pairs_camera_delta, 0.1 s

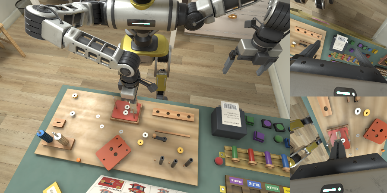R -51 14 705, -1 54 84, -19 82 -54, 3. L 348 -92 615, 0 54 84, 100 5 -4, 110. Base. Camera 742, 0 -54 -84

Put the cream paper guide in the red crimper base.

R: position x=+0 y=+2 z=+3 grip=-2 | L: position x=+0 y=+0 z=+0 | base forward=+0 left=+0 turn_left=+0.0
